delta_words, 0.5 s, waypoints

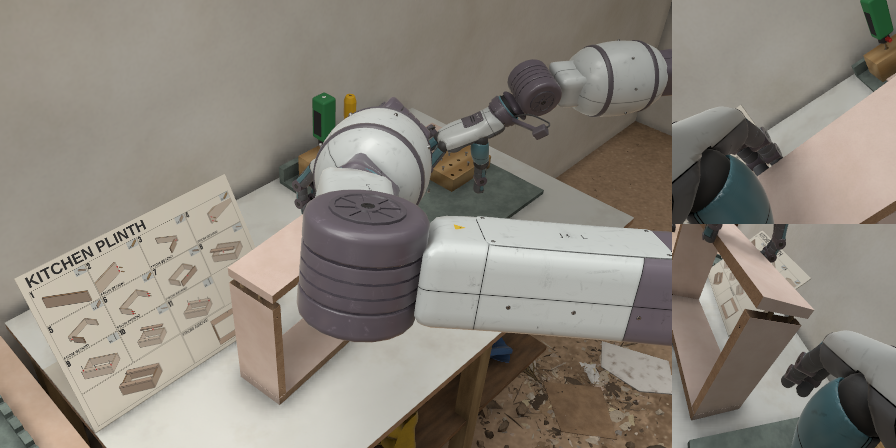R 231 881 1208, -16 99 -2, -99 -16 -5, 113, tips 21 -9 153, 33 125 155, 9 125 154. L 3 806 1000, -5 100 -6, 76 0 -65, 93, tips 21 -1 153, 30 -114 154, 6 -115 155. Base. Camera 1078, 0 63 77, 100 0 0

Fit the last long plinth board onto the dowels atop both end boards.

R right 0 tipaway 0 open 1t500500500i500499500m500500500 L right 1 down 7 near 1 tipaway 0 close 15t502452494i499531498m499516499 B500500500
